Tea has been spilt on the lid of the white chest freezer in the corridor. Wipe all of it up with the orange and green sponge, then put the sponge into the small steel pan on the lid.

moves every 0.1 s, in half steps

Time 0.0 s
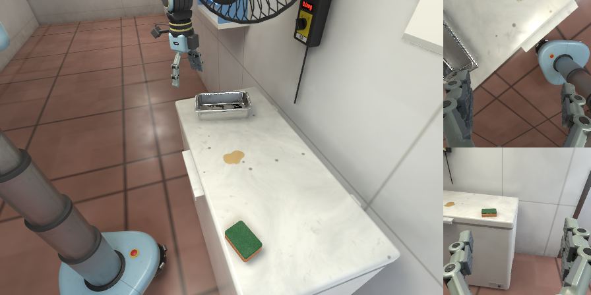C543 R404594235592507538539489408104e297555261 L469584430500600500455500411104e417504485

hold
R500504500 L500504500e500504500
R500514500e500514500 L500514500e500514500
R500530500e500530500 L500530500e500528500
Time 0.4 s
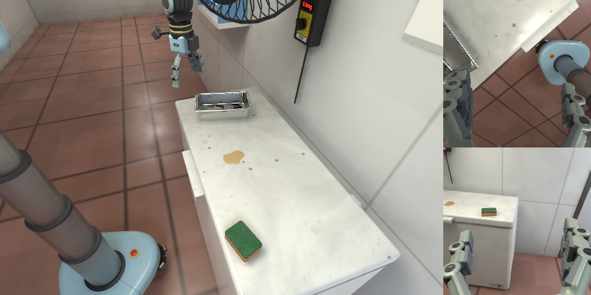C543 R404596235592507538539489408104e298556261 L469586430500600500455500411104e417505485

R500544500e502542501 L500544500e498548499
R500556500e506550502 L500556500e490572498
R500554500e506550502 L500554500e491572496
R500548500e502546501 L500548500e496556498
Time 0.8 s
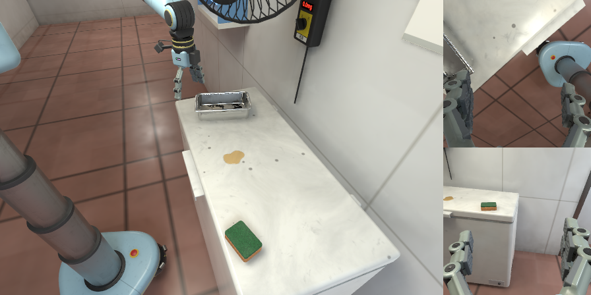C543 R404607236592507538539489408104e299565261 L469597430500600500455500411104e415518485

R500544500e500544500 L500546500e498548499
R498544499e500544500 L498544499e500546500
R498544499e500544500 L498542499e500544500
R500540500e498542499 L500538500e504536502
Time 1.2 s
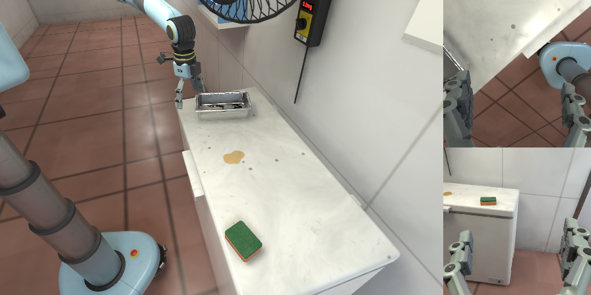C543 R404616235592507538539489408104e299574261 L469606430500600500455500411104e415527485

R500540500e498542499 L500540500e504536502
R500542500e498544499 L500542500e502542501
R500542500e498544499 L500542500e502538501
R500534500e493540497 L500534500e512514503
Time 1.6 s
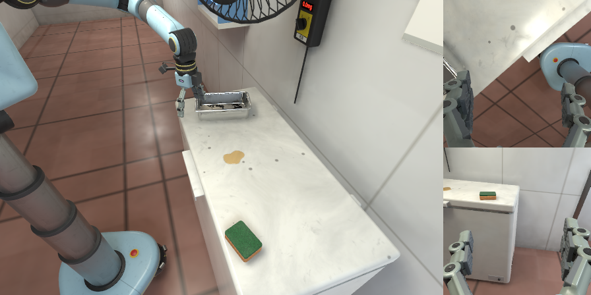C543 R404624235592507538539489408104e299583261 L469614430500600500455500411104e416535485

R500518500e491526496 L500518500e514494504
Le508490501
hold
hold
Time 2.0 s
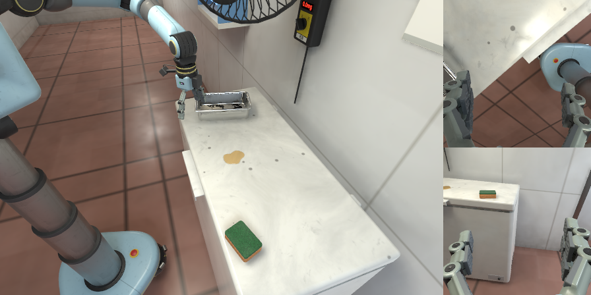C543 R404625235592507538539489408104e297586261 L470615430500600500455500411104e418534485

hold
hold
L504504485498502499500
L512508468497504497495
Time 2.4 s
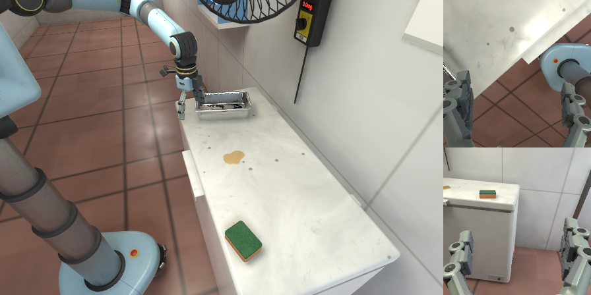C543 R404625235592507538539489408104e298586261 L470616428500600499454499411104e417537485

L521514441496508494500
L528518420495512491493
L533522399493514491500
L534524391491516490500
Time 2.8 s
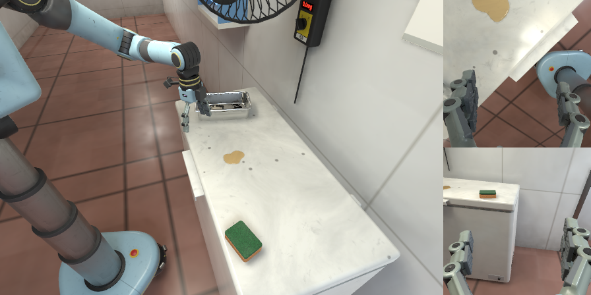C543 R404625235592507538539489408104e298586261 L475620412504600495446498416095e412570469

L536524387491516490497
L536524387491516490495
L536524387494516489500
L535524389494516489500
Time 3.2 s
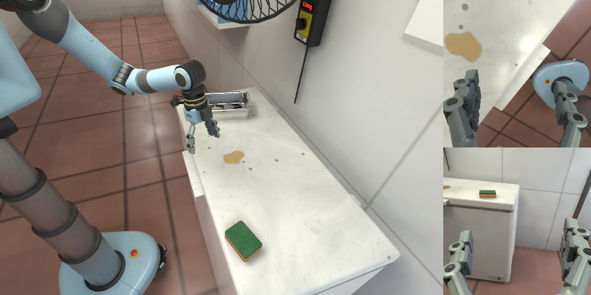C543 R404625235592507538539489408104e298586261 L482625390509599488437497423090e412590440

L535524389492516488500
L537524389492516488497
L537526389493516486500
L537524388493516486500
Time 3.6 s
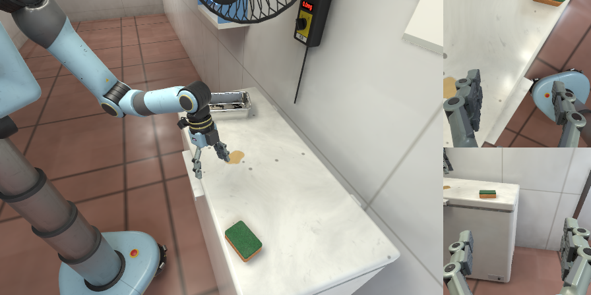C543 R404625235592507538539489408104e298586261 L489630367515597482428498431087e412595416

L535524389493516486500
L535524389493516486500
L533524397495516487500
L531520407495514487500
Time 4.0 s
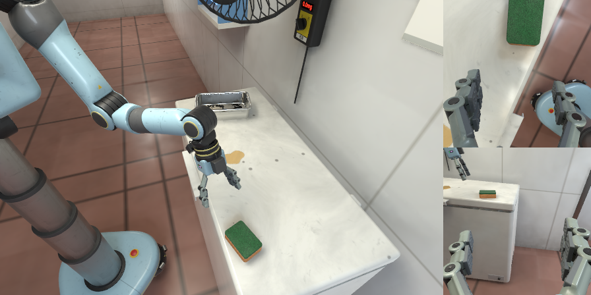C543 R404625235592507538539489408104e298586261 L496635346520595476421502439087e414593397

L525514428496510489500
L515512450497506492500
L508506475
hold
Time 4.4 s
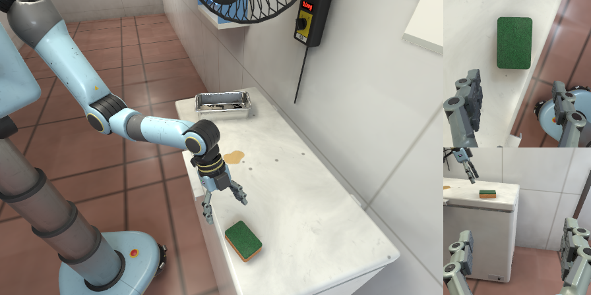C543 R404625235592507538539489408104e298586261 L499637337523594474418504442087e415591389

hold
hold
hold
L508512491
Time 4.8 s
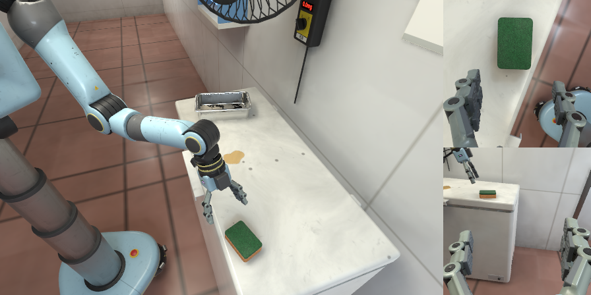C543 R404625235592507538539489408104e298586261 L499637337523594474418504442087e415591389

L518528479
L533546464498500499500
L541556456
L541560456
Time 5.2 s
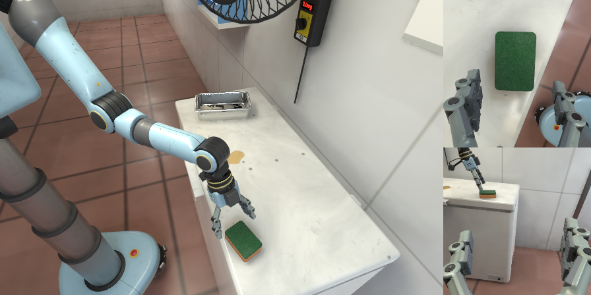C543 R404625235592507538539489408104e298586261 L505647330523594473418503442087e421586384

L534556460
L526548470499498497500
L518536477499498497460
L509520489501500498460
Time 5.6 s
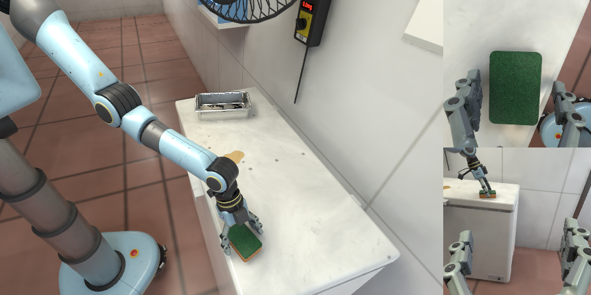C543 R404625235592507538539489408104e298586261 L509656324524593473419504442085e431576378

L504506495500500500460
L500500500500500500460
L500498500500500500468
L499500502
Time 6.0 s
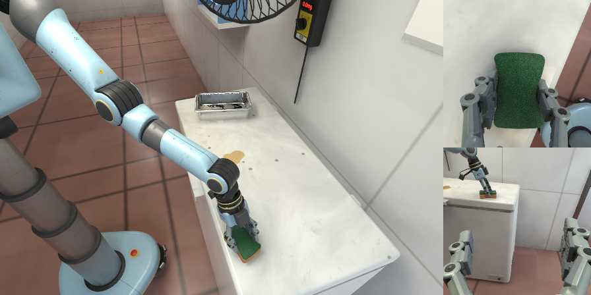C543 R404625235592507538539489408104e298586261 L510656324524593473419504442043e432574377

hold
hold
L500500500
L497484501
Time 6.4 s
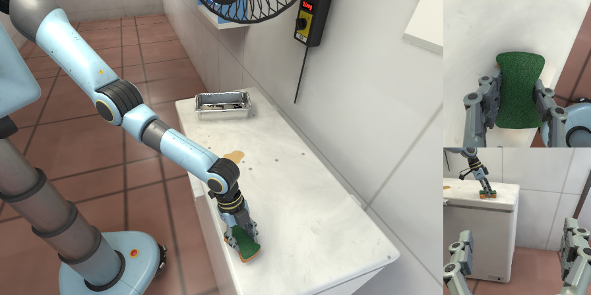C543 R404625235592507538539489408104e298586261 L510656324524593473419504442039e432574377

L497460501
L498428504500498500500
L500406511500494500500
L505404535501480503500
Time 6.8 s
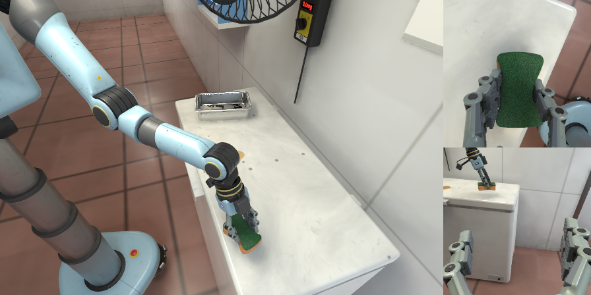C543 R404625235592507538539489408104e298586261 L510641325524593474420504440039e428579379

L507418564501462507500
L515450591502446510500
L517480607504438511500
L518498615505432509500
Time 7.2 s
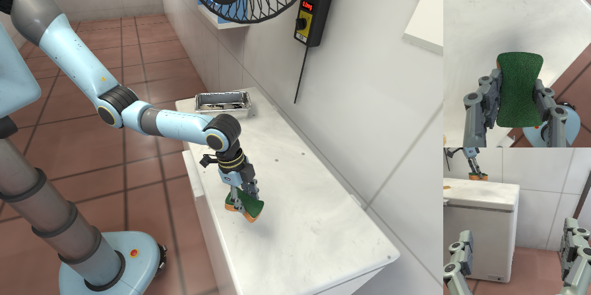C543 R404625235592507538539489408104e298586261 L513633343526595486447502415039e427583386

L518500615504430506500
L516500614503430503500
L516500614503432499500
L516500614503432497500
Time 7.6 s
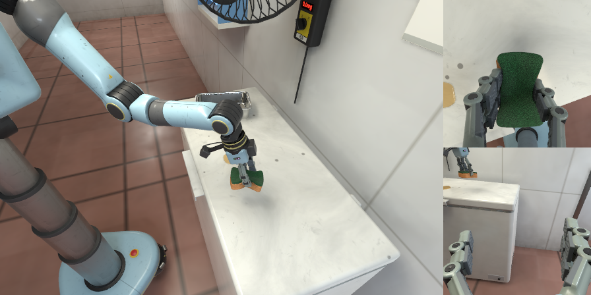C543 R404625235592507538539489408104e298586261 L516633365528596501492503400039e427585396

L517500612502434494500
L517500607503436493500
L515500602502438490500
L513498582501450492500
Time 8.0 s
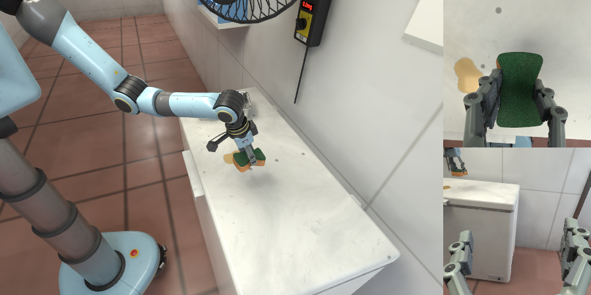C543 R404625235592507538539489408104e298586261 L519633387530594515536504407039e429586406

L508498558501466494500
L504498530502482496500
hold
hold
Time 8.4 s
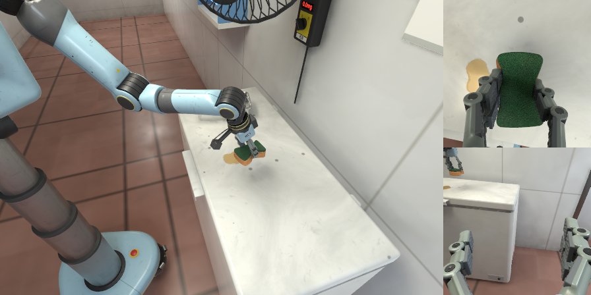C543 R404625235592507538539489408104e298586261 L520633392530594519546504411039e429585410

hold
L493516510504500502500
L485536524509498504500
L476564542514498508500
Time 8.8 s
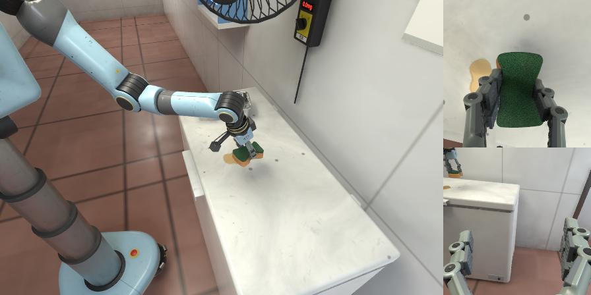C543 R404625235592507538539489408104e298586261 L518637395528593523547508412039e428586410

L473580554518496510500
L469592561515498506500
L467588562
L464562569500500500500
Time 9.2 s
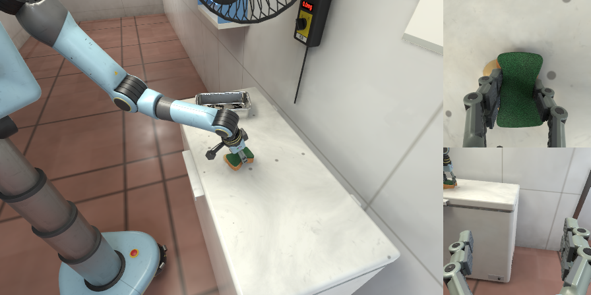C543 R404625235592507538539489408104e298586261 L512655407524592531547517413039e425589413

L461532575496500498500
L461512577491502496500
L460512578487504494500
L471510577487504494500
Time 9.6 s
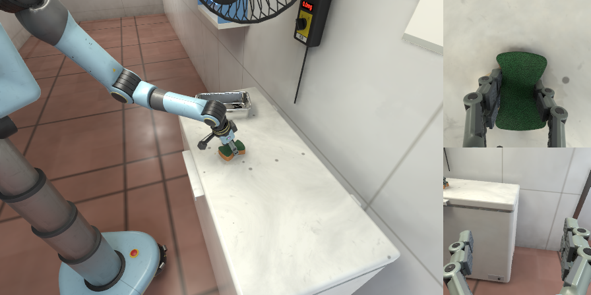C543 R404625235592507538539489408104e298586261 L505657422528593524546509412039e416591430

R499498502 L490508570489502495500
L519506541492502499500
L544506508
L560504463
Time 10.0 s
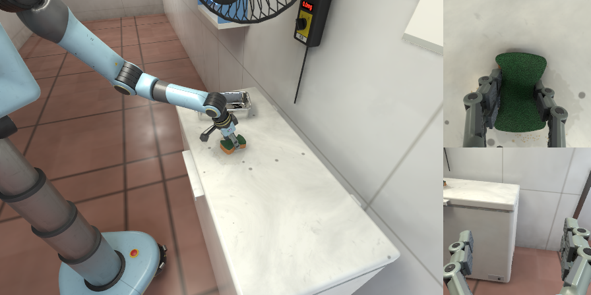C543 R404625236592507538539489408104e297586261 L509657428529594520546504411039e416588438

L560504426
L554504399
L542502392
R500500500 L519502395498500499500
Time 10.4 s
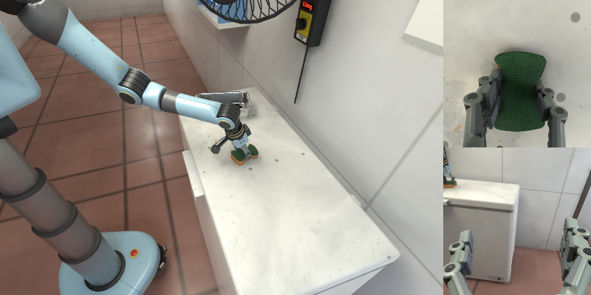C543 R404625235592507538539489408104e297586261 L519657410529594520546505411039e426587421

R502500501 L495504406
L455504437
L425504472
L415504525
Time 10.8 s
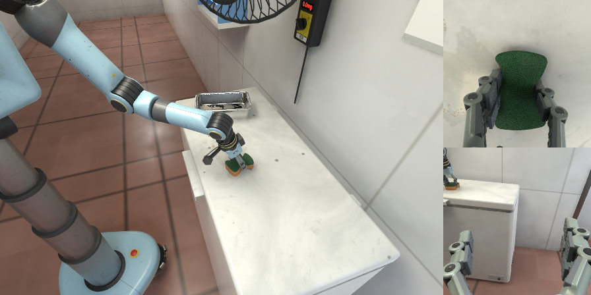C543 R404625235592507538539489408104e298586261 L510657400530593520545504411039e421591415

L425506563
L442506590
L452506597
R500500500 L466506594
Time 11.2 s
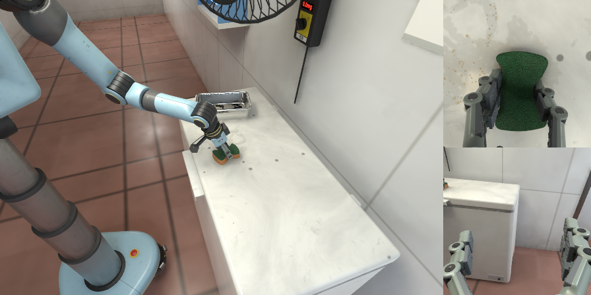C543 R404625235592507538539489408104e298586261 L499657417530593519546503411039e409594432

L480500583
L489480550
L491454516
L492424488
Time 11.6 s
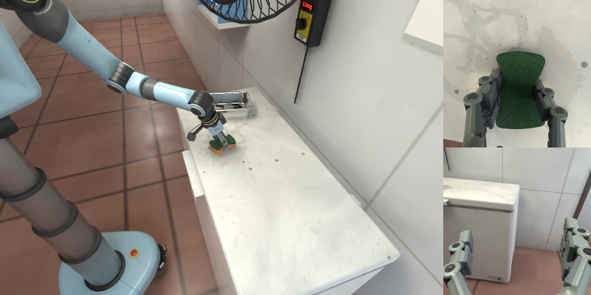C543 R404625236592507538539489408104e298586261 L497651425530594519546504411039e407590444

L489408480
L487410470
R499498502 L485422465
L484442467
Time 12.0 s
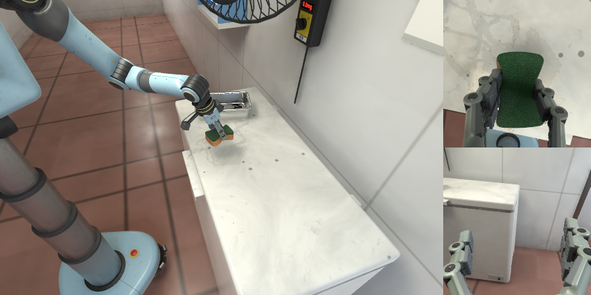C543 R404625236592507538539489408104e297586261 L494635419530593519546504411039e408588447

L487460475
R500500500 L493480486
L498492495
hold
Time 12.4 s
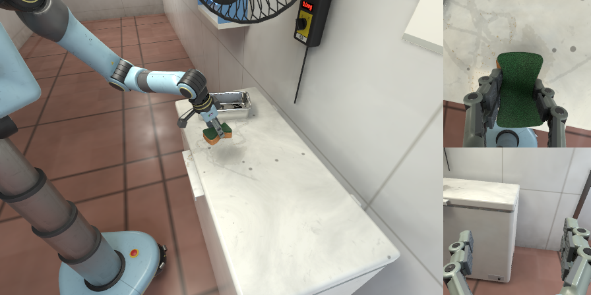C543 R404625235592507538539489408104e297586261 L493631417529594519546504411039e408589446

hold
hold
hold
hold
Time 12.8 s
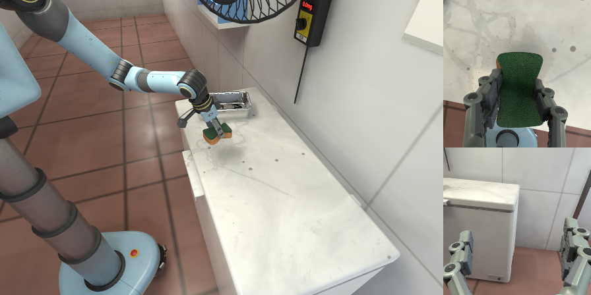C543 R404625235592507538539489408104e297586261 L493631417529594519546504411039e408589446

hold
hold
hold
hold
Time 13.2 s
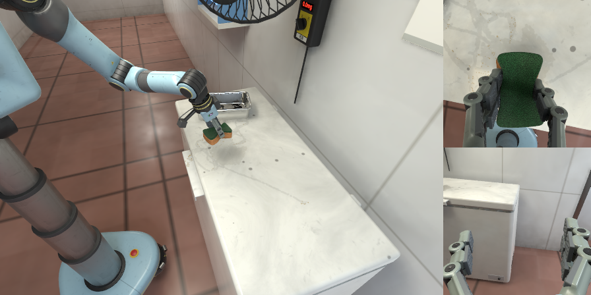C543 R404625235592507538539489408104e297586261 L493631417529594519546504411039e408589446

hold
hold
hold
hold
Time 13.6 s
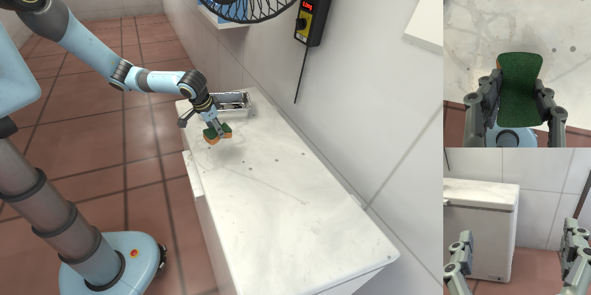C543 R404625235592507538539489408104e297586261 L493631417529594519546504411039e408589446

hold
hold
hold
hold
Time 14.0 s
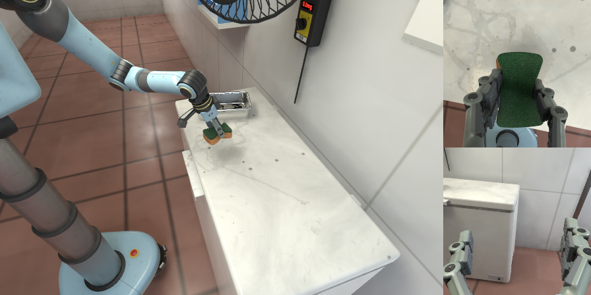C543 R404625235592507538539489408104e297586261 L493631417529594519546504411039e408589446

hold
hold
hold
hold
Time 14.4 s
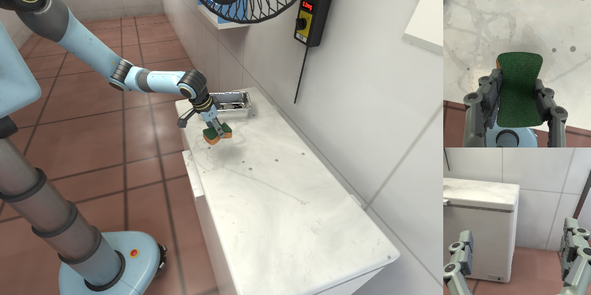C543 R404625235592507538539489408104e297586261 L493631417529594519546504411039e408589446

hold
L483506499500502500500
L461512499500504500500
L431524499500508500500
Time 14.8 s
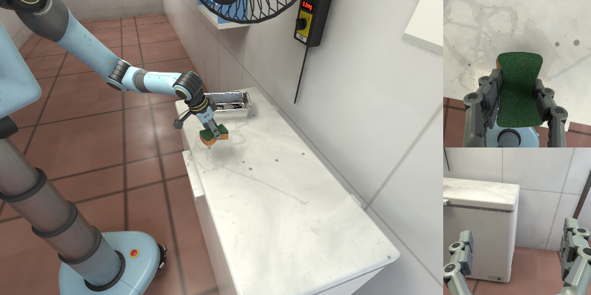C543 R404625235592507538539489408104e297586261 L488633417530594519544504410039e406589447

L411530499500510500500
L398538500500512500500
L396540499500514500500
L398544500499514502500
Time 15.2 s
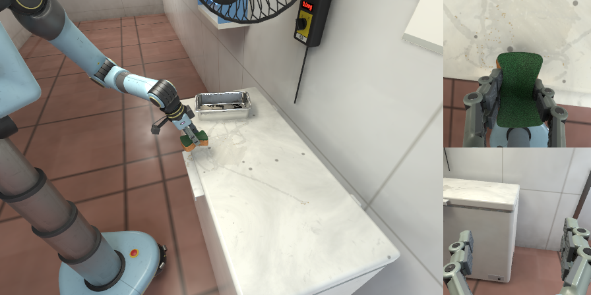C543 R404625236592507538539489408104e297586261 L468640416532593516536504407039e389590454

L405548498499512502500
L428562495
L453574493500504500500
L485580489
